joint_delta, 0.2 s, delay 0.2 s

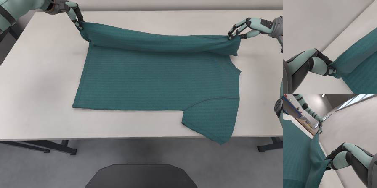R joints 58 42 19 49 131 -116 -36, 637 -346 915, 23 55 -80, 31 74 60, 0, tips 9 34 104, 18 38 104, 3 42 107. L joints 80 60 -52 75 93 -66 44, 700 239 922, 3 -18 -98, -98 17 -6, 0, tips 13 -30 106, 18 -42 105, 4 -39 105. Torso joints 164. Base. Head 0 47. Camera 191 -1 1259, 49 0 -87, 0 -100 0

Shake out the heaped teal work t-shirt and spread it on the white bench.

R424501488579561445524500t508529485i497482490m502486492 L473527486567510477552500t504466483i496522488m500510494 B500500500
